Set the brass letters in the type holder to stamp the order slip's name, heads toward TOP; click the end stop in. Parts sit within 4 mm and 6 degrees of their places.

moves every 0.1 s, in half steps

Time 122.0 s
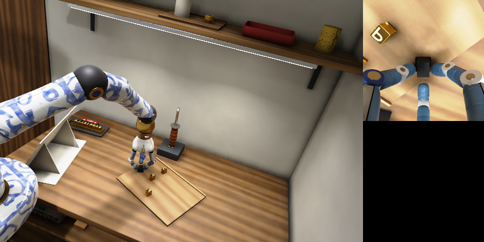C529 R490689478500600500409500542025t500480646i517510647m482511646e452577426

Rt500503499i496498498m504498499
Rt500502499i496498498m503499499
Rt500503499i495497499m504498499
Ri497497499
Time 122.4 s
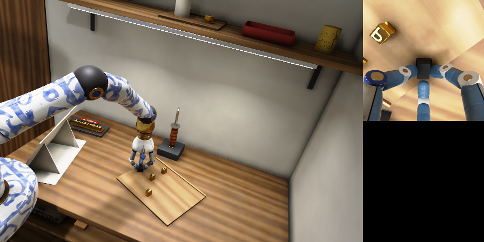C529 R490689478500600500409500542018t500482646i514510646m486508645e452578426

Rt500503499
R500490500i498496499
R500480500
R499470499
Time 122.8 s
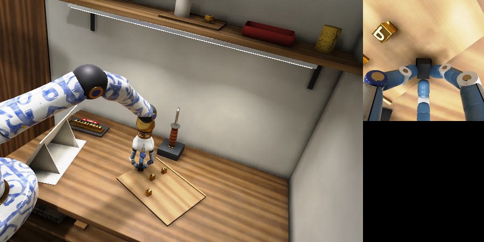C529 R491687479500600500409500542016t500482646i515509647m488507645e451576426

R497466503500498500500
R487470515500494500500
R474476534499488501500
R455480555499480501500
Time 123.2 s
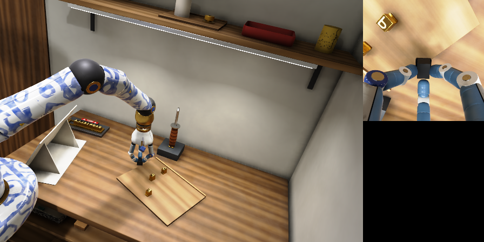C529 R488681482500600500408500538016t500482646i515509647m488507645e449573426

R442482572500472500500
R424488586500466500500
R417496590500464500500
R410500591500464500500
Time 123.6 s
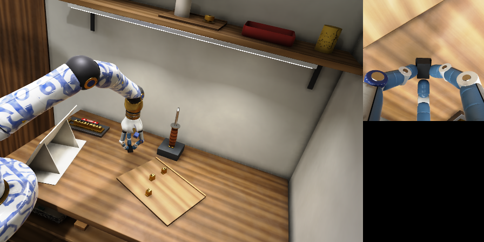C529 R473679499500600500401500516016t500482646i515509647m488507645e443575435

R408500587500462500500
R403500583501462501500
R403498581503462500500
R399498576503462500500
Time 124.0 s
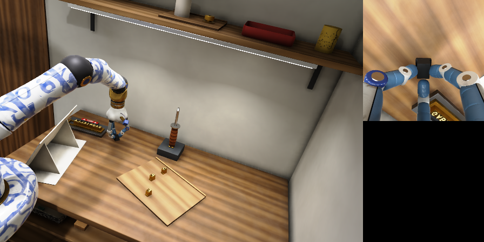C529 R454679516500600500401500489016t500482646i515509647m488507645e435579446

R398500572501462499500
R394500567500462500500i498495498
R392498563501464501500
R388500559501464501500
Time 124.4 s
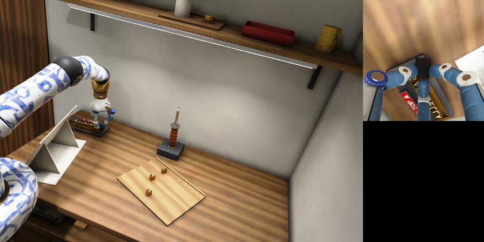C529 R431679530499600500407499462017t500482646i515508646m488507645e424585456

R389500556501464499500
R383500553501462499500
R386500547500464500500
R398502539501468501500
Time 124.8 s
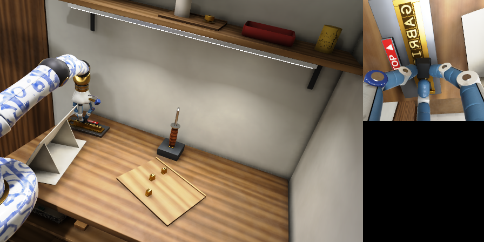C529 R408679541500600499421500439017t500482646i515508646m488507645e410592464

R414506530501474501500
R440504520503482500500
R463502510501488499500
R483498505
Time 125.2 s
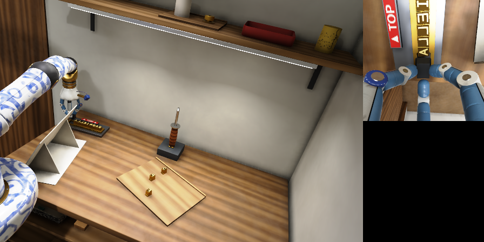C529 R394679546500600500431500428017t500482646i515508646m488507645e401597467

hold
hold
hold
hold
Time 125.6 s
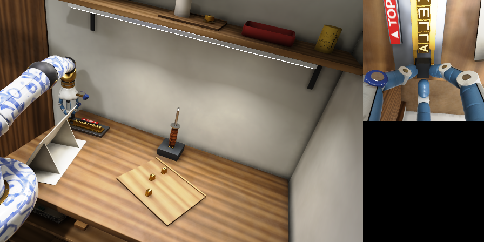C529 R393679546500600500431500428017t500482646i515508646m488507645e400597467

R504512502501500507500
R506522503502500511500
R507526502504500513500
R507520499505500512500
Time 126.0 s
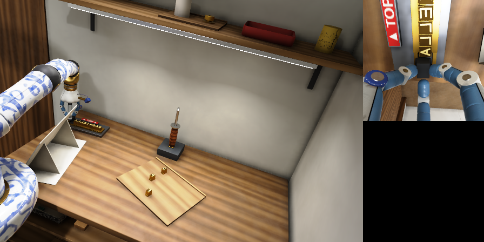C529 R394683547494600501431497428017t500482646i515508646m488507645e403600467

R507512496508500503500
R506506495510500493500
R500504494516502482500
R496508493519502480500
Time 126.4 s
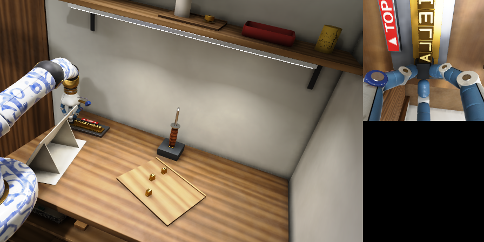C529 R395685546497600509431505428016t500482646i515509646m488507645e406593465

R493506490515500487500
R495502491506500495500
R497500497494500500500
R497502500484500504500
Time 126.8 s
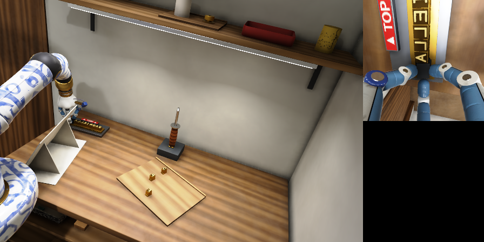C529 R394686545503599514431512428017t500482646i515508646m488507645e405588464

R500504506478500506500
R501504507478500506500
R501502504486500502500
hold
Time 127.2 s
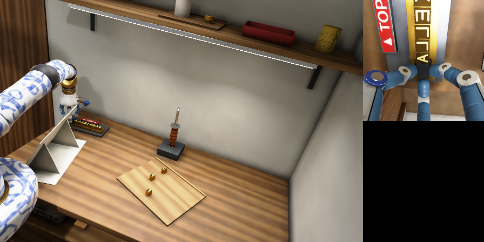C529 R394687546500600501431500428017t500482646i515508646m488507645e401600468

R500500500
hold
Rt500506497i494495497m503498498
R500500500t500514493i484489490m513492492
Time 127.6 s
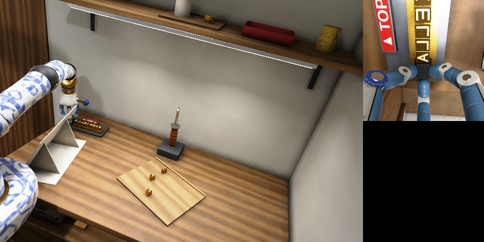C529 R394687546500600500431500427016t500482646i515508646m488507645e401601468

Rt500523488i474483481m522487484
R499502501t500526485i471480476m523487482
Rt500523487i474481479m518489486
R500506500t500517491i480483485m511493492
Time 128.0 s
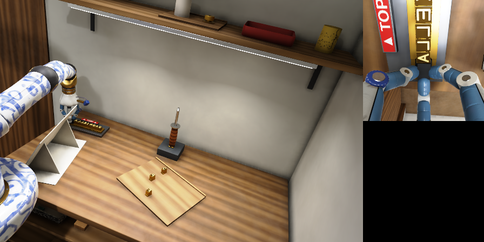C529 R394687546500600500431501428009t500485645i513509645m494504642e401601468

R500508500t500519489i477481482m514491489
R500510500t500522487i474480479m517489487
R500514500t500524485i472478476m520488484
R500516500
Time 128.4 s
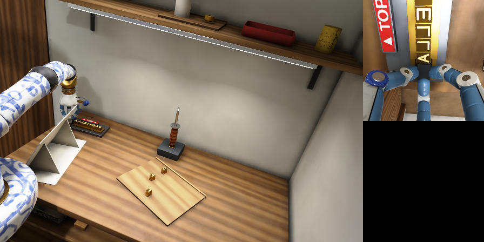C529 R394688546501600501431501428009t500485645i513509645m494504642e400602468

R500520500
R501520499
R501520499i471482477m521488483
hold
hold
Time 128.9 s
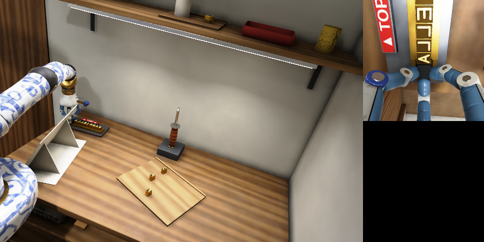C529 R394688546501600501431501427009t500485645i512509645m494504641e400602468

R500510497
R500500497
R501496499
R501494499
hold
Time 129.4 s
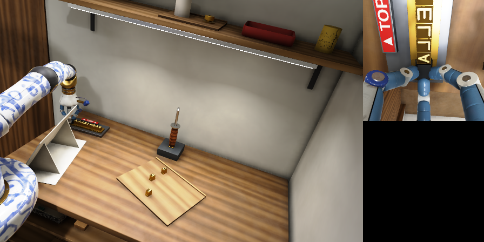C529 R394688546501600500431501427009t500485645i512509645m493504642e400602468

R501494499
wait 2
R501496499t500513494i484490491m512493492
R501498499t500499500i499500500m501500500
R501496499i501500500m499500500
R501494499t500499499i501501499m499501499
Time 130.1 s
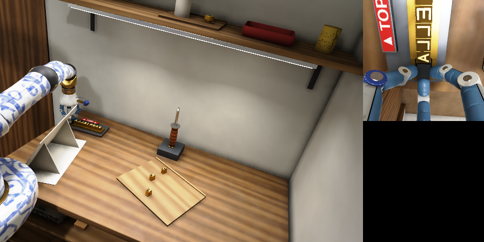C529 R394687546500600500431500427014t500482646i514510646m491505643e400601468

R501486499t500499499i501501499m499501499
R500474500t500498499i502501499m499501499
R499456499t500493500i507503500m490505502
R500440500t500494501i507502501m489506503
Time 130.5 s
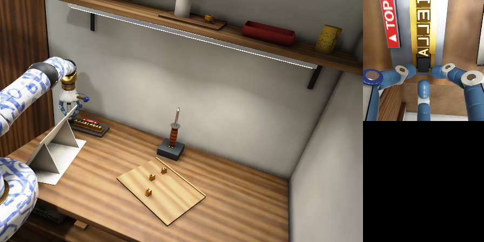C529 R394681546500600500431501428024t500477645i518512645m486508643e401598467

R501432499t500495502i506501502m490506504
R500434500m494504502
R500450500m496502502
R499468499i501500500
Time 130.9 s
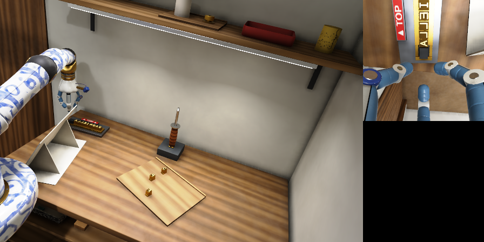C529 R394669546500600501431501428035t500474647i522513647m478513646e401591466

R500484500
hold
R500500500
hold
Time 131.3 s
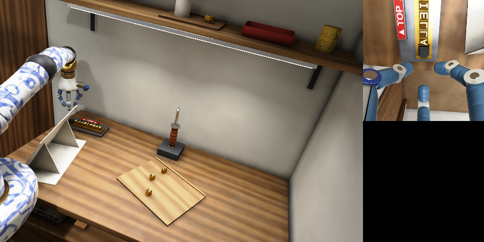C529 R394668546500600500431500428036t500474647i523513646m478513647e401591466

hold
hold
hold
hold
